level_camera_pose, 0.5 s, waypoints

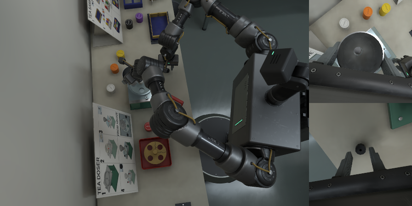R 58 1269 655, 0 100 0, -100 0 2, 40. L -132 1070 513, -32 90 31, 70 0 72, 89. Camera 2114, -1 95 33, 100 2 0
R515817414500600500400500502040 L467768378468590531570500572089

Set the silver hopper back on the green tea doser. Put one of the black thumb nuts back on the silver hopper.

L467772378468590531569499573074
